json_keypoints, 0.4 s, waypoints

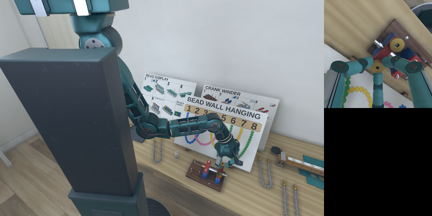R 86 -454 91, 1 -2 -100, 23 97 -2, 21, tips 0 -19 152, 15 9 152, -17 10 152. Base. Camera -426 -240 738, 83 10 -56, 10 -99 -3
{"arm": {"points": [85.1, -452.1, 210.9, 81.2, -474.2, 91.2, 90.7, -434.4, 90.5], "thumb": [0.0, -18.6, 152.2], "index": [15.2, 8.8, 152.1], "middle": [-17.4, 10.0, 152.4]}, "base": [0.0, 0.0, 0.000]}

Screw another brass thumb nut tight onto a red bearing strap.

{"arm": {"points": [85.0, -451.9, 205.3, 82.5, -466.6, 85.5, 88.5, -441.2, 85.2], "thumb": [0.0, -12.8, 150.0], "index": [11.6, 5.4, 149.9], "middle": [-13.0, 4.8, 150.0]}, "base": [-0.4, 0.0, 0.001]}
